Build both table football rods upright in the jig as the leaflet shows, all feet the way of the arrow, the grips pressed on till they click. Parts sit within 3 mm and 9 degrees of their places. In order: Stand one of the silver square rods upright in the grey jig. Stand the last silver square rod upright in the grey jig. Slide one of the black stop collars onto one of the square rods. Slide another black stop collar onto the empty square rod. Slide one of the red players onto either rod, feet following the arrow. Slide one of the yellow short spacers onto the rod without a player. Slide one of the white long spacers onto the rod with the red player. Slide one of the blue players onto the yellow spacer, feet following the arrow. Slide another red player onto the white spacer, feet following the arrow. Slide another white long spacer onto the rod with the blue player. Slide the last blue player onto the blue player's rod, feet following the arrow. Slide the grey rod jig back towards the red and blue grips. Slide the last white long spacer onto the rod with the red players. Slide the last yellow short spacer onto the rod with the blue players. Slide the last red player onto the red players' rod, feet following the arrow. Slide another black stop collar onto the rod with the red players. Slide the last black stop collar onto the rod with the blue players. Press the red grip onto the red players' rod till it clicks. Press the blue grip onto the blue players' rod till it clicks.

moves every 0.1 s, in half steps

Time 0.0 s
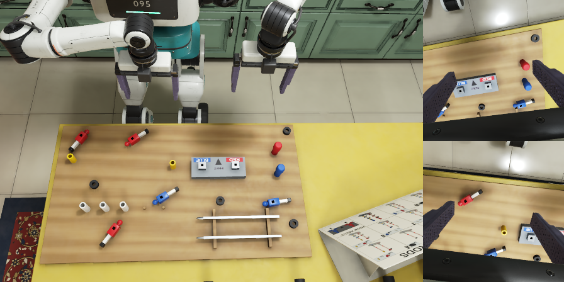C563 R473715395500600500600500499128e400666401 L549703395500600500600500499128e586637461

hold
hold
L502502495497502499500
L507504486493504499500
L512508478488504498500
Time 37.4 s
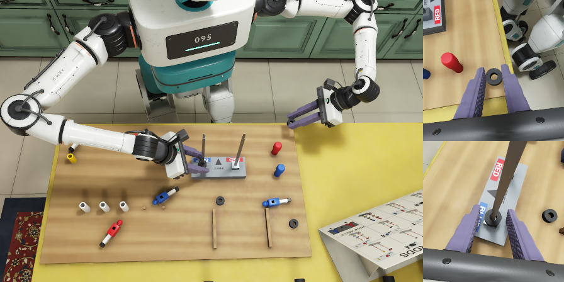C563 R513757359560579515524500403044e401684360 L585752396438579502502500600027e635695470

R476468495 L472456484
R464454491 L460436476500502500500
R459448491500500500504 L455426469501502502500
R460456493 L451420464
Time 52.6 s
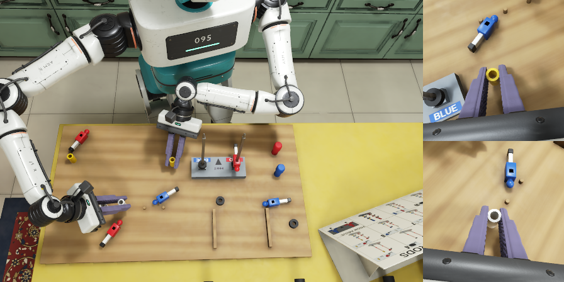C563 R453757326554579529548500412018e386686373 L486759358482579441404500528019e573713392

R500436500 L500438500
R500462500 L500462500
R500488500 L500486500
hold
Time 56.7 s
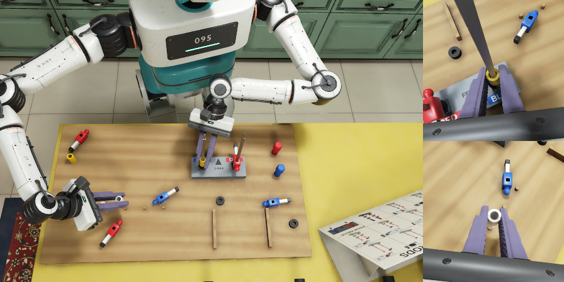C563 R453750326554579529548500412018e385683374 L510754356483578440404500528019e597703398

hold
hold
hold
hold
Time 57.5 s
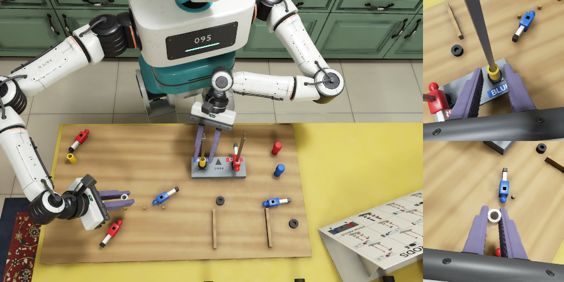C563 R459745327552580532552500415018e387683371 L512749361483578440404500528036e598700397

R574440511497480503500 L513444536502500499513
R579436513499478503500 L514448529508502499500
R580434515499478503500 L518456523514504497500
R579434517497478503500e556464462 L530472531522508491500
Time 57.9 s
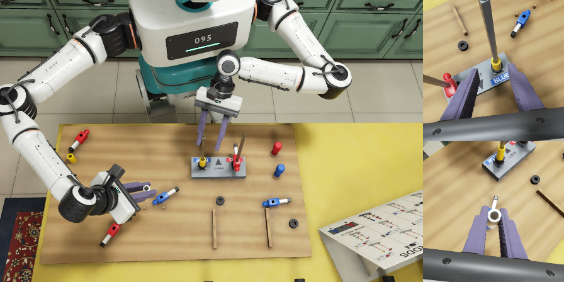C563 R477731330544581538566500425018e397678363 L516738367483583447405500530049e601693398

R577434520497478503500 L544488543530516488500
R579436524498478501500 L563502543530526488500
R581440527498478501500 L578510537528536489500
R581442529498480501500 L586510519520542492500
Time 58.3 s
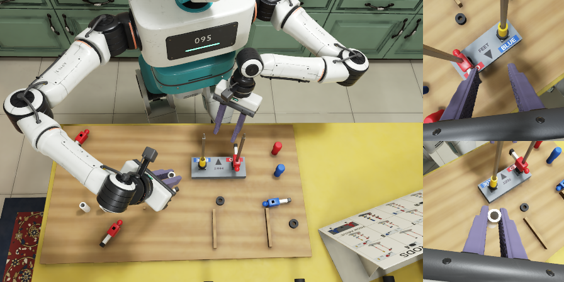C563 R494717335535583543577500437018e411670355 L530738375482593469414500551049e613690407

R581442534498482501500e571462479 L586508495510546494500
R581446538500482500500 L583506470505548496500
R581448540500482500500 L579504450502546499500
R580450543501482497500 L573504435498544501500
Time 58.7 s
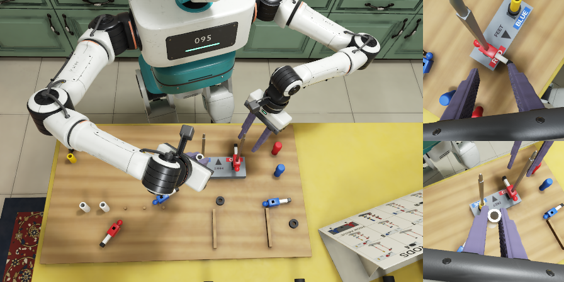C563 R512705344528583547586500448018e428663351 L548739368474594480436499577049e625691423

R582452546503482497500 L565506428495542504500
R581456551505480496500 L557506423495540504500
R580460553506480498500e590478504 L553508420495536504500
R576468553506480498500 L548514417496534506500
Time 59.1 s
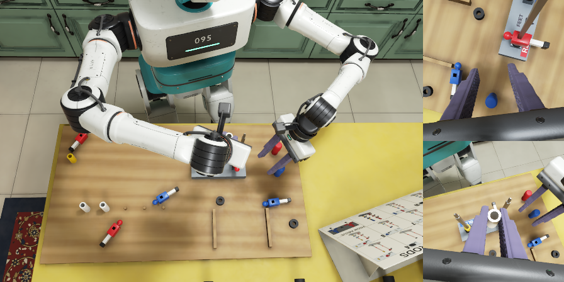C563 R530696355522581554592501462018e447659351 L561741350465593486461499592049e625693422

R568476550507480495500 L546520416494532507500
R551494540507484497500 L538528419494528507500
R532510526504490498500 L532538426496526506500
R514518514 L524550443497518503500
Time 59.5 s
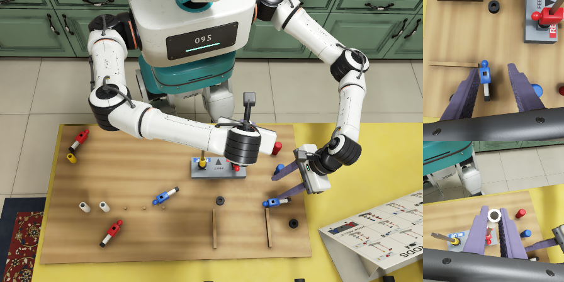C563 R540696362517579559596500472018e461659352 L569748334457590493481499598049e617696412

R503522503 L514558462498512501487
R500524500 L507560480
R500522500 L501554491
R499512498 L499534498
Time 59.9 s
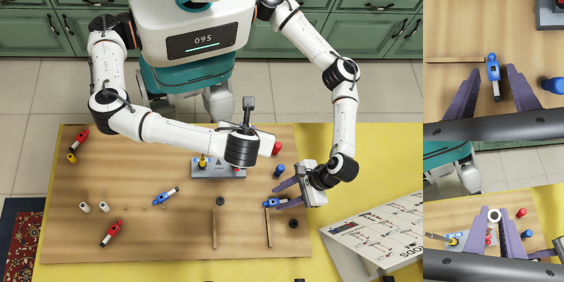C563 R540700363517579559596500472018e460661351 L570760330456590494485499599036e612701408

L500512500
hold
R500500500
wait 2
R500514500 L500516500
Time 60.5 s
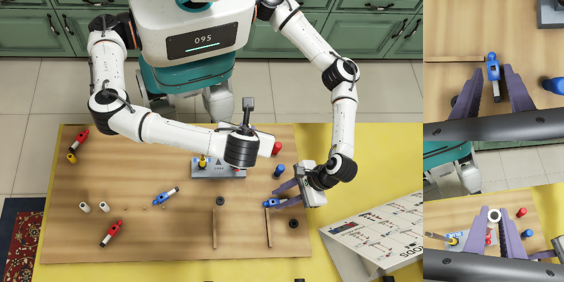C563 R540700362517579559596500472018e460662351 L570761330457590494485500599036e612701408

R500530500 L500534500
R500548500 L498536501
R500562500e492522492 L499526498498500501465
R500580500 L500514500
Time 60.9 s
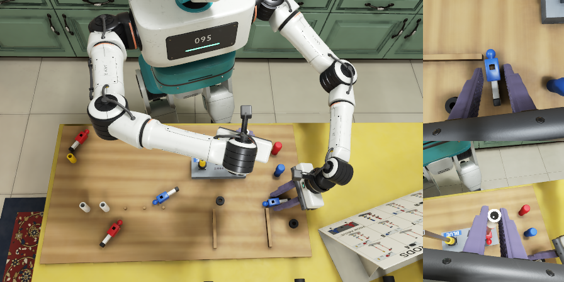C563 R540710362517579559596500472018e458666350 L570767330457590493485500599036e611704409

R500594500
R500602500
R500600500500500500500
R500592500
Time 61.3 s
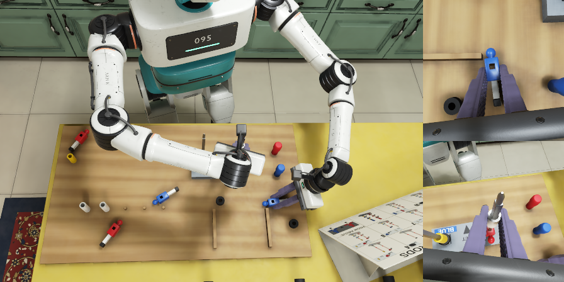C563 R540732362517579559596500472018e457677348 L570768330456590493485500599021e611705409

R500582500e499534498
R500560500
R500536500500500500518
R499518498
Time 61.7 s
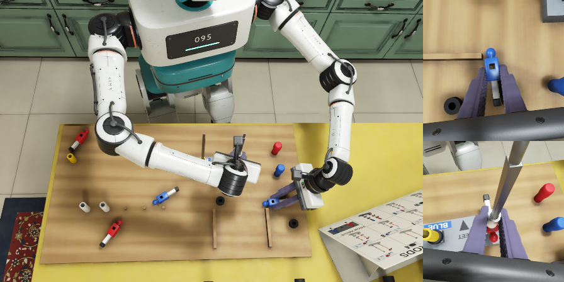C563 R540745363517578560596500472018e458683348 L570768330456590493485500599021e611704409

hold
hold
hold
hold
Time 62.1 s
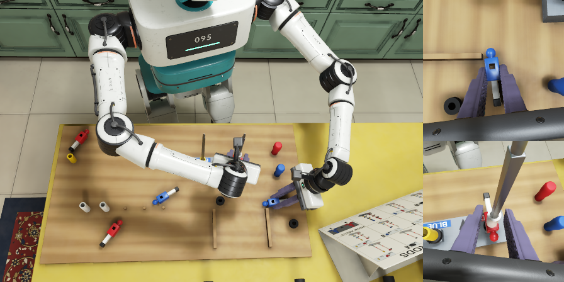C563 R540746362517579560596500472036e458683348 L570768330456590493485500599021e611704409

R499494498 L500494500
R496478484 L500470500
R492460469 L500444500
R489450463 L500432500
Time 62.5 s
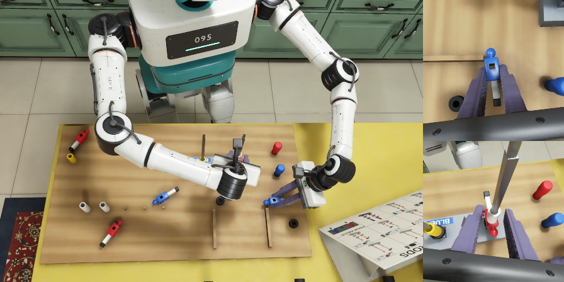C563 R539743360517579559596500472036e458681348 L570763330457590493485500599021e612702409

R491454467 L500438500
R496472480 L500462500
R500490494 L500486500
hold
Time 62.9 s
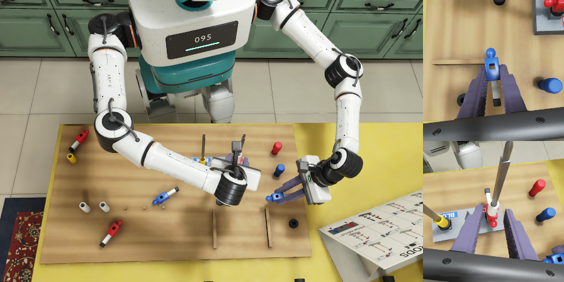C563 R537735354517579559596500472036e458679348 L570753330456590493485500599021e613698408

hold
R476500484496500502512 L486488502500494500500
R448498469494502500500 L470472501500488500500
R424494462494502500500 L456456503500482500500
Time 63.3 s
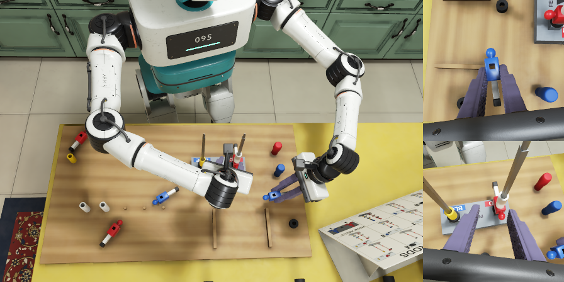C563 R532735351517580557596500471047e454678347 L567750330457590491480500598021e613697409

R410492459493502503500e424480499 L448446504500478500500
R401490465493504503500 L441440503500474500500e502474495
R395490476494504502500 L438436502503470501500e500464494
R393492486494506502500 L438432502501468502500e496464491
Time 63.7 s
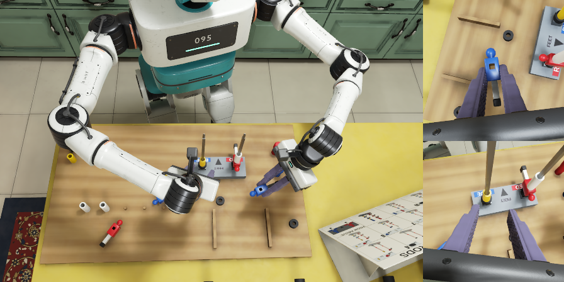C563 R508733343518584552595499468048e434674348 L553735331460590482458500591021e614691408

R393494499495506504500 L441434503500466500500e490468487
R394496511497506503500 L443432504500464500500
R394498520498506501500 L443432508501462502500
R397502529498508501500 L443434513501460502500
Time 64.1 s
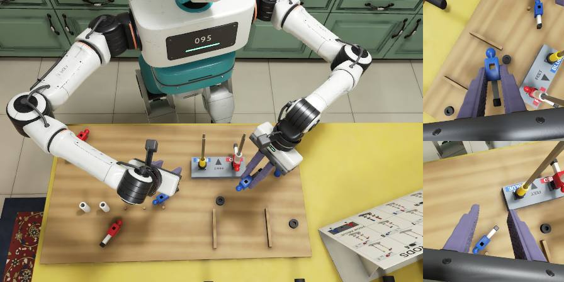C563 R484732346520585548593499463048e411674355 L540720332467590471435500576021e611683405

R400504535499508503500 L447436518500458500500
R402506540501506502500 L446438527500458500500
R402508545501506502500 L446440533500456500500
R402512547499508503500 L450444540501456502500
